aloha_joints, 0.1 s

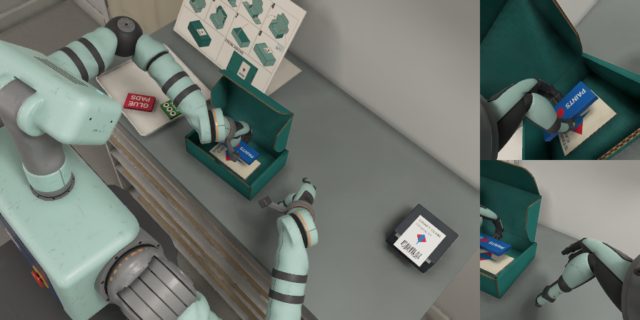R joints 14 42 -7 126 65 -75 65, 465 -199 125, 13 51 -85, 99 0 15, 61, tips 13 -10 103, 13 89 104, 5 37 62. L joints 89 32 -92 103 72 -93 134, 492 9 76, -1 1 -100, -100 -9 1, 37, tips 13 -13 104, 18 -63 105, 4 -64 105. Torso joints 249. Base. Camera -15 -462 1110, 39 36 -85, 72 -69 4
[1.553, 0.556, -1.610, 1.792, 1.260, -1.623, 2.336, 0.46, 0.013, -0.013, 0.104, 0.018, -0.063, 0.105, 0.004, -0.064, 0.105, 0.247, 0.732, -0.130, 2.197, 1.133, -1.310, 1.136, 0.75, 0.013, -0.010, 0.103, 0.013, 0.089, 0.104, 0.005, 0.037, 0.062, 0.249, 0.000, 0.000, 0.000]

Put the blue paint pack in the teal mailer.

[1.494, 0.526, -1.642, 1.741, 1.168, -1.574, 2.332, 0.28, 0.014, -0.023, 0.103, 0.018, -0.055, 0.104, 0.004, -0.060, 0.104, 0.244, 0.731, -0.130, 2.196, 1.132, -1.306, 1.133, 0.76, 0.013, -0.010, 0.103, 0.013, 0.089, 0.104, 0.005, 0.037, 0.062, 0.250, 0.000, 0.000, 0.000]
